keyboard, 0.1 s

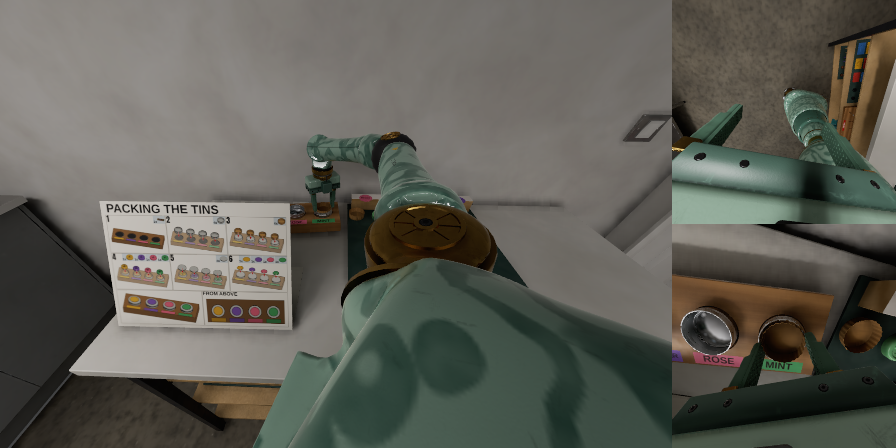R -45 464 680, -1 100 0, 91 1 41, 57. L -392 207 -272, 0 100 0, 34 0 94, 110. Base. Head -70 39. Camera 536, 0 63 78, 100 0 0

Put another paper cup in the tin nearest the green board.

R> d1 z10
